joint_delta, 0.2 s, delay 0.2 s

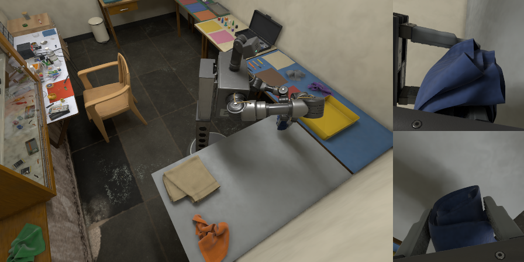R joints 107 8 -125 106 -55 8 101, 481 -97 900, 0 0 -100, -99 11 0, 66. L joints 35 9 -33 79 -69 10 113, 488 -83 904, -11 -98 -14, 2 14 -99, 10. Torso joints 732. Base. Camera -115 -977 2038, -3 56 -83, 100 7 1

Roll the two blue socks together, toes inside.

R497491503488498505499497 L500500500500500500500501 B500500500
